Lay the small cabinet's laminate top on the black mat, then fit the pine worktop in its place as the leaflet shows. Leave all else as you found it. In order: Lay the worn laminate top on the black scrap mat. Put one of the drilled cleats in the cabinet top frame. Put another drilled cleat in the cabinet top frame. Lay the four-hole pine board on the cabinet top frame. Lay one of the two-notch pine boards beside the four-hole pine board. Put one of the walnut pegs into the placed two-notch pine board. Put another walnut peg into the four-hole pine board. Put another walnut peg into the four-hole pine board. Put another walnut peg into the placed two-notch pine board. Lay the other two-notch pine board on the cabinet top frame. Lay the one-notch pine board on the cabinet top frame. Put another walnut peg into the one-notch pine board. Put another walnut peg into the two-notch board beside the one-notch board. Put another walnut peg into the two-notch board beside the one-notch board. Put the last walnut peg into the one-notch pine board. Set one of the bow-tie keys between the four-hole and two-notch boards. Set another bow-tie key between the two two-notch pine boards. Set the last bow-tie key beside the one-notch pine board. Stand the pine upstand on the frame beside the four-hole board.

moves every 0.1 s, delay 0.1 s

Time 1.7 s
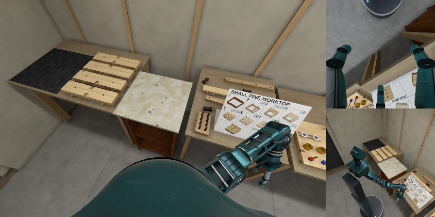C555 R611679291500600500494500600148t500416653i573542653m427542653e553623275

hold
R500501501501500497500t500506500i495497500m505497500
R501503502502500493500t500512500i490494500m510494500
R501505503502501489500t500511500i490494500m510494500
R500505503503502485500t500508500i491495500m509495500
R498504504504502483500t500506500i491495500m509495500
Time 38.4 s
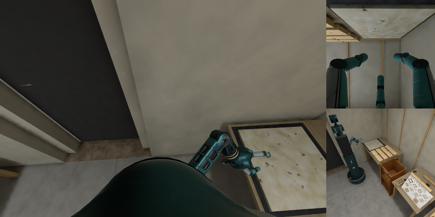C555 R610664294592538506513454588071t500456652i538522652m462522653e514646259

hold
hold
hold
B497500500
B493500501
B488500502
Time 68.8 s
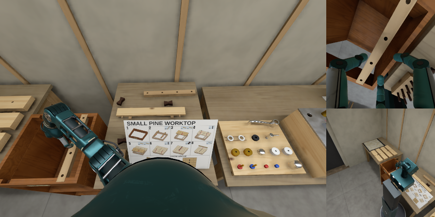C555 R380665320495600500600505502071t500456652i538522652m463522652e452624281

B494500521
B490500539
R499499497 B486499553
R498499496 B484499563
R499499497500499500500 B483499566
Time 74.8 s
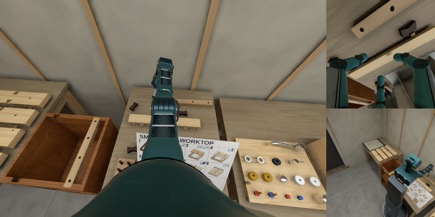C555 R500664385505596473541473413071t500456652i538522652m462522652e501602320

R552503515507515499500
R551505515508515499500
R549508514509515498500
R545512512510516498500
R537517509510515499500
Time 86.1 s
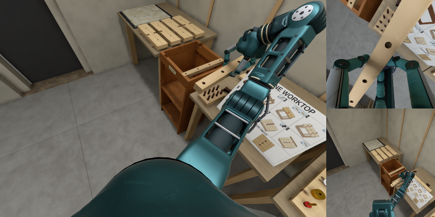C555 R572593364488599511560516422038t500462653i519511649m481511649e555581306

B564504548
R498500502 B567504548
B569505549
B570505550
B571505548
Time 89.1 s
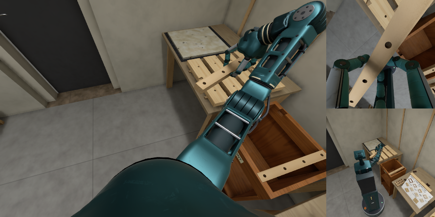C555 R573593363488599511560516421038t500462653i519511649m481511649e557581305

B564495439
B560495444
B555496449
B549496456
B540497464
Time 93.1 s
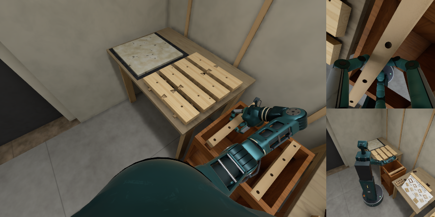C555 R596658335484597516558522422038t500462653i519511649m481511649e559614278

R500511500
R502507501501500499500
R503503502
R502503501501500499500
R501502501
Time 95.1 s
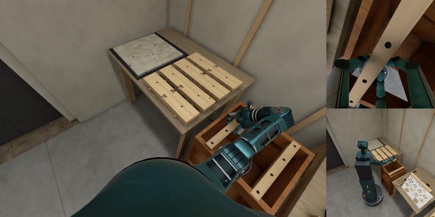C555 R596665335495600507560509421037t500462653i518511649m482511649e555617280

R500504500
hold
hold
hold
R499504500
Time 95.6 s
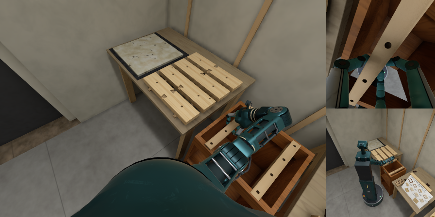C555 R596667335496600506560507421037t500462653i518511648m482510649e555617281

R499509500
R499510500
R500507500
R500504500
R500502500
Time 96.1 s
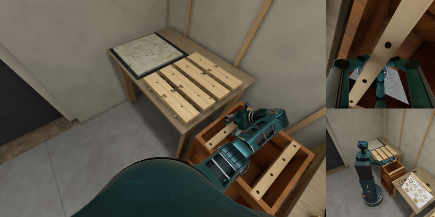C555 R596670335496600505560507421037t500462653i518511648m482510649e554618281

Rt500525492i488493494m512493494
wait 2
R500503500t500513497i494496497m506496497
Rt500500499i499500500m501500500
Rt500499500i501501500m499501500
Rt500499500i502501500m498501500
Rt500499500i503501500m498501500
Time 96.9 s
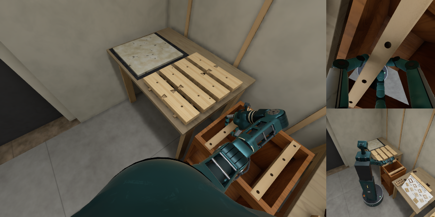C555 R596671335496600506560507421039t500459653i519511649m482511649e554618281

Rt500498500i503502501m497502501
Rt500493499i514508502m486508502
Rt500495500i515509503m482511503
Rt500499499m487508502
Rt500503500i506503502m494503501
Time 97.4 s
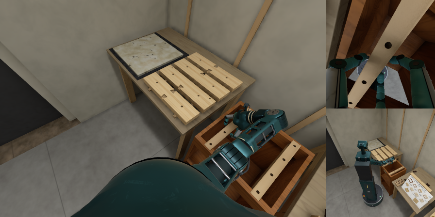C555 R596671335496600506560507421061t500453653i530518651m469518651e554618281

Rt500504500
Rt500503500
hold
hold
R500487500
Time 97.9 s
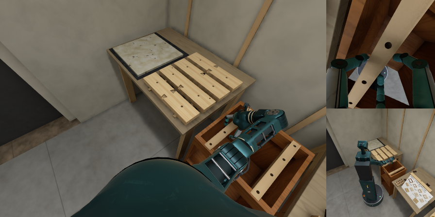C555 R596671335496600506560507421068t500457652i536521653m464521652e554618281

R500475500t500497500i503502500m497502500
R500473500t500492500i508505500m492505500
R499477499499502500500t500487500i512507500m488507500
R500483498498506500500t500484500i515508500m485508500
R501489497497511501500t500483500i515509500m485509500
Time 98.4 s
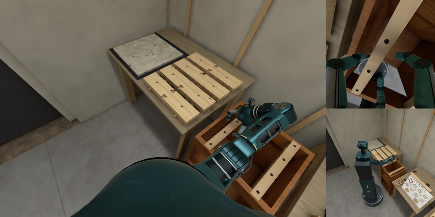C555 R596660335496600505558506419089t500447652i546526653m454526652e555617281

R502491493497515501500t500483500i516509500m484509500
R503492489496517500500t500483500i516509499m484509500
R504493487496517500500t500482500i515509499m485509500
R504494486496517500500t500490500
R504495485496518500500t500496500i505503500
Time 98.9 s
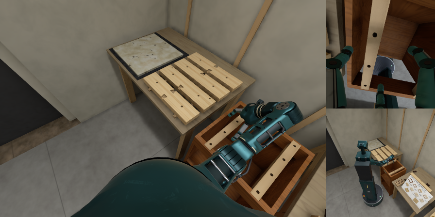C555 R597655329496600500532501405147t500418653i571541652m429541652e553619279

R504495484496518500500t500499500
R505495483496518500500
R505495483495517500500
R504495484496517500500
R504496483496518500500
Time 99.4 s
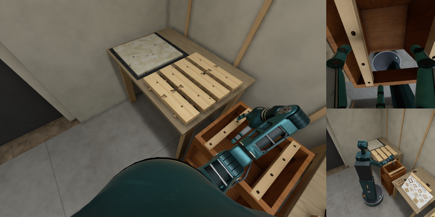C555 R600652320495600493499493400148t500415653i573542652m427542652e552623276

R504496483496518500500
R504496483496517500500
R504496483496517500500
R505496482496518500500
R504496482496518500500
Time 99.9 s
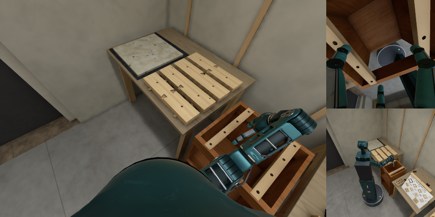C555 R602650311491599489466487407148t500415653i573542652m427542652e552625273

R504496483496517499500
R504496484496516499500
R503496486497514500500
R502497490498511500500
R502499493498507500500
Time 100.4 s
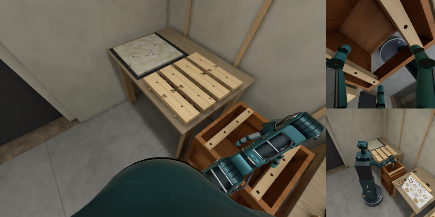C555 R604648302488598486440482422148t500415653i573542652m427542652e552625271

R501500496499503500500
R500499498500502500500
hold
R500500500
hold
hold
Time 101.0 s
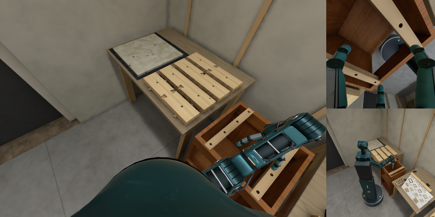C555 R604648300487598486435481426148t500415653i573542652m427542652e552625271

hold
B502500506
B507500517
B512500529
R499500503 B516501541
B520501551
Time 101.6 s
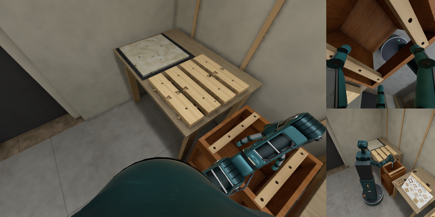C555 R604648301487598486435481426148t500415653i573542652m427542652e553625270

R498500502 B524501559
B527502566
R499500501 B529502573
B531502575
B532502577
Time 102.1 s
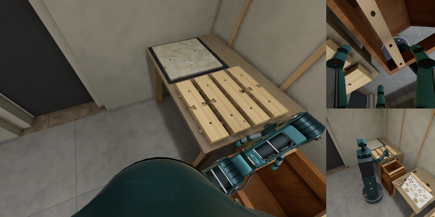C555 R604648301487598486435481426148t500415653i573542652m427542652e553625268

B532502578
B531502577
B530502573
B527502567
B524502560
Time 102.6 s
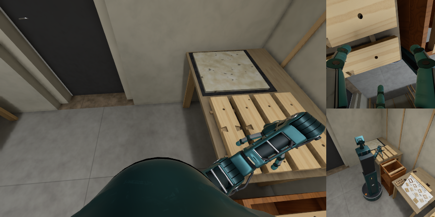C555 R604648301487598486435481426148t500415653i573542652m427542652e553625268

B521501551
B517501540
R500500498 B513501530
R501500498500500500500 B508501519
B503501507
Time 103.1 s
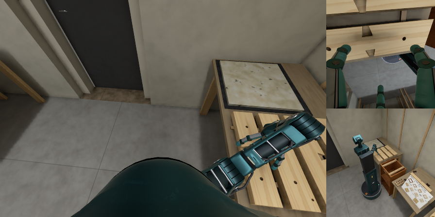C555 R604648301487598486435481426148t500415653i573542652m427542652e552625269

R501499498
hold
hold
hold
hold
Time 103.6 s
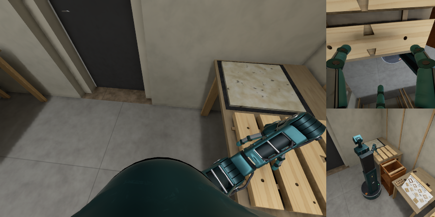C555 R604648301487598486435481426148t500415653i573542652m427542652e552625271

B502500498
B508500492
B516500482
B525499471
R500501502 B534499461
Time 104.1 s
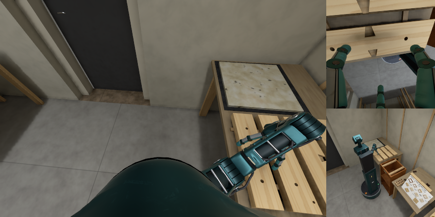C555 R604647301487598486435481426148t500415653i573542652m427542652e552625271

B542498455
R501501501 B549498448
B555497441
B559496435
B563495431
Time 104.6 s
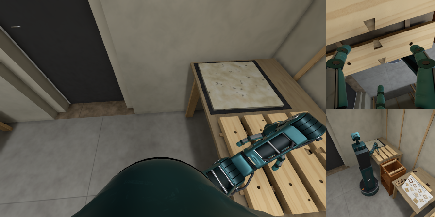C555 R605648300487598486435481426148t500415653i573542652m427542652e551625269

B567495430
R501500500 B569495429
B569495428
B569495428
B568495430
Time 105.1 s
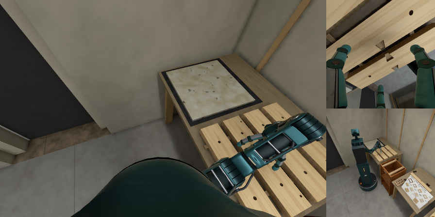C555 R605648300487598486435481426148t500415653i573542652m427542652e552625268

B566495432
B562495437
B557496443
B551497450
R500500499 B544497456
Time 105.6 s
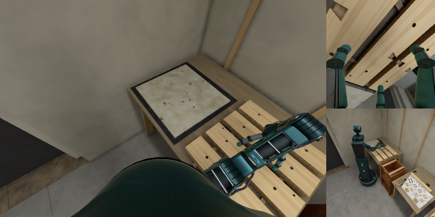C555 R605648300487598486435481426148t500415653i573542652m427542652e552625268

B537498462
B530498471
B521499480
R499499499 B512499489
R499499499
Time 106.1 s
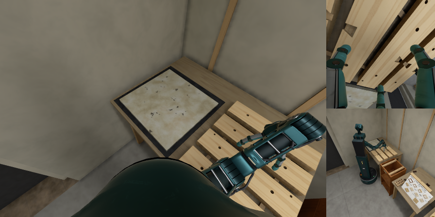C555 R605648300487598486435481426148t500415653i573542652m427542652e552625269

hold
hold
hold
hold
hold
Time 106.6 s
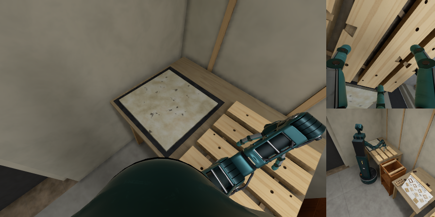C555 R605648301487598486435481426148t500415653i573542652m427542652e552625271

hold
hold
hold
Rt500495497i504503497m495503497
Rt500486491i512507492m488507492
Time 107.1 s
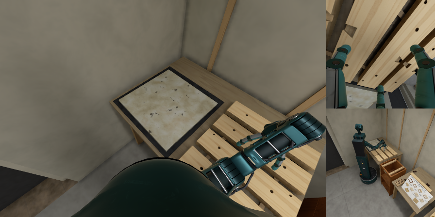C555 R605648301487598486435481426148t500415652i573542652m427542652e552625271

Rt500480487i518510488m482510488
Rt500481486i517510488m483510488
hold
hold
Rt500500499i502501498
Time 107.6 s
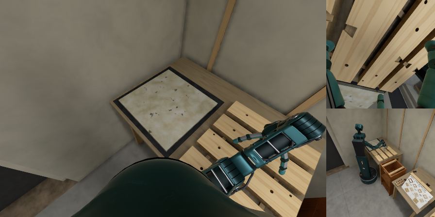C555 R605648301487598486435481426148t500391636i594554639m406554639e552625271

hold
R498501498t500509507i496498502m504498502
R492504491500501500500t500514511i491495506m509495506
R485507481500503500500i490494507m510494506
R478510472500504500500t500510507i491495507m509495506
R474512468500504500500t500502502i493496505m507496505
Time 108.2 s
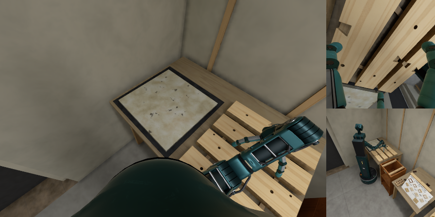C555 R601649296487598486434481427148t500403645i587550643m413550643e549629268

R476513470500504500500t500502501i494497504
R481512477499504501500t500502501m504498503
R488511485499503501500t500504501i493496504m506497503
R494509492t500499499i499500500m501500500
R497506497500501500500t500501500i496498502m504498502
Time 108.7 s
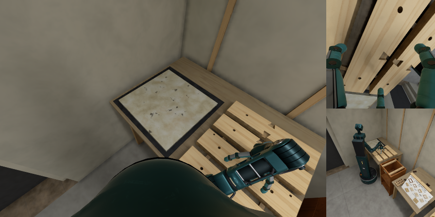C555 R590656283486598487429481432148t500409648i578545649m421545649e538638259

R499503499t500509504i487492505m514492506
Rt500501501i502501499m499501500
hold
R500500500
hold
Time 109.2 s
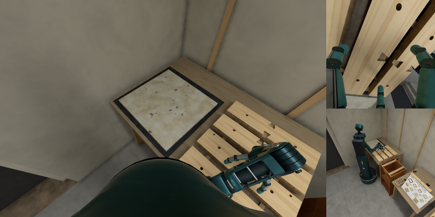C555 R590658282486598487428481433148t500411649i575544650m425544651e537639258

R500503500t500499500
R500510500
R501516499
R501519499
R500519500
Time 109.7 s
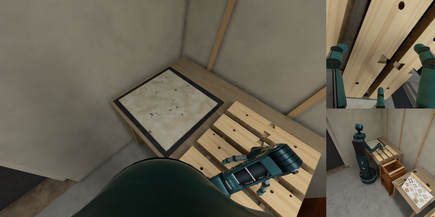C555 R590662282486598487428481433148t500409649i579545649m422545649e535640258

R500518500
R500516500
R500512500
R499508500
R500504500
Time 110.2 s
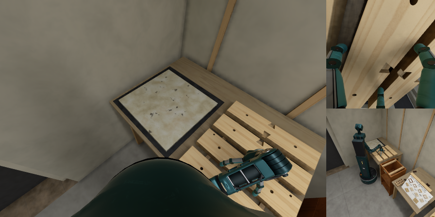C555 R590671282486598487428481433148t500409649i579545648m422545649e531642256

hold
hold
Rt500505503i498499502m504498502
Rt500511504i493496504m508495504
Rt500512503i490494504m510494503
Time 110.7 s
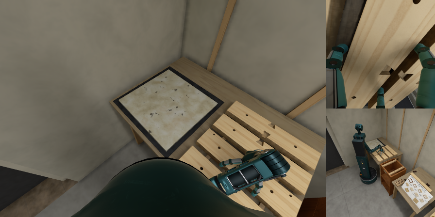C555 R590672282486598487428481433148t500412651i578545649m423544650e531642256

Rt500509501i490494502m509495502
Rt500494498i502501499m510494501
Rm513492501
Rt500495499m514492502
Rt500510504i485491504m512493503
Rt500522507i469482506m523487504
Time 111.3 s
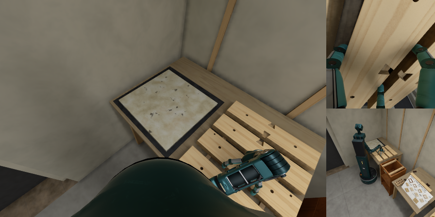C555 R590672282486598487429481433148t500411650i575544650m435537651e531642256

Rt500533507i458476503m537479500
Rt500535506i463479501m539477498
Rt500535507i468481501m534479498
Ri474484500m530481498
Ri467481499m532481498
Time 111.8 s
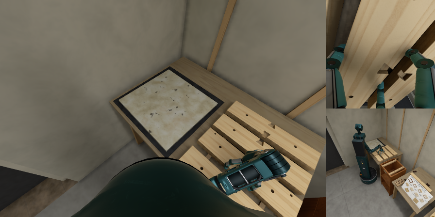C555 R590672281486598487428481433131t500411650i559534655m444532654e531642256

hold
R501498501
R501492501
R501483501
R501471501
R500461502501499499500
R500459509501497498500
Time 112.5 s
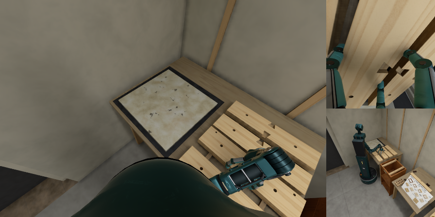C555 R589666281486598487429480433128t500409649i555532656m445532654e533641256

R501465520501494498500
R501476535501491499500
R500483547501489500500
R498487551500489500500
R498488549500490500500
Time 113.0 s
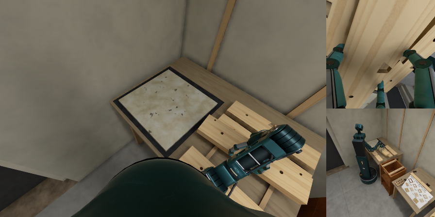C555 R590651296488598486438482424128t500409649i555532656m445532654e541634267

R498489544501491500500
R498490537501492500500
R499492526501494499500
R499494515501497499500
R499495507
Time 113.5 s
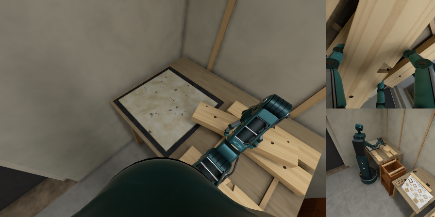C555 R589647318490598482451480415128t500409649i555532656m445532654e545626279

R500496504502499499500
hold
hold
hold
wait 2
R499496500
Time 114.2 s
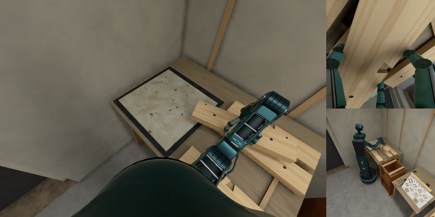C555 R589647320491598483452481414128t500409649i555532656m445532654e545626281

R498496500
hold
R499496499
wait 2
B499500502
B493500508
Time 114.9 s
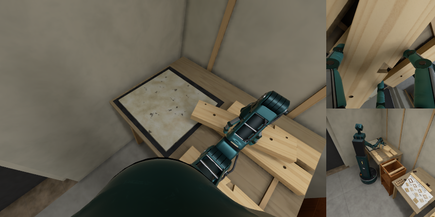C555 R589647320491598483452481414128t500409649i555532656m445532654e545626281

B482500518
B471500525
R498495496 B461500529
B452499538
B444499548
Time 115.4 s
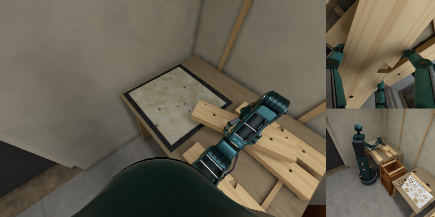C555 R589647320491598483452480414128t500409649i555532656m445531654e545625280

B439498554
B437498560
R499496500 B435498563
B435498563
B438498562
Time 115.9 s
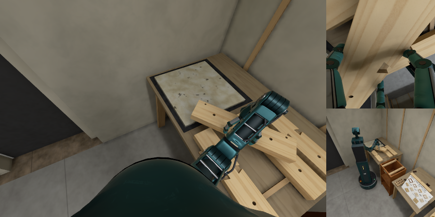C555 R589646320491598483452480414128t500409649i555532656m445531654e545626281

B443498559
R501498501 B450499553
B458499545
B467500536
B477500525
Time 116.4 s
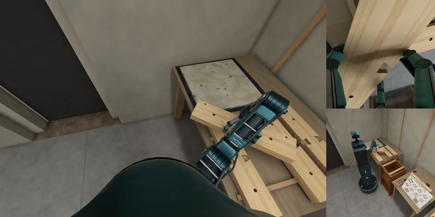C555 R589646321491598483452481414128t500409649i555532656m445531654e545626282

B488500513
R501497500 B494501502
R501498501 B490501492
B479501482
B467501472
